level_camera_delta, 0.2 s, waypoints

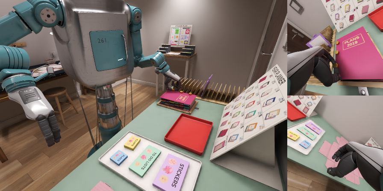R -259 264 306, 0 100 0, 72 0 -69, 33, tips 15 23 124, 21 71 125, 4 71 125. L 177 374 827, -1 100 0, -100 -1 5, 5, tips 17 -33 106, 18 -60 107, 7 -45 62. Base. Camera 427, -1 44 90, 100 2 0

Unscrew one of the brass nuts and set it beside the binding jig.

R501501500500500500501t500500500i500500500m500500500 L502500498501526498503t500502500i500499500m500500500 B500500500
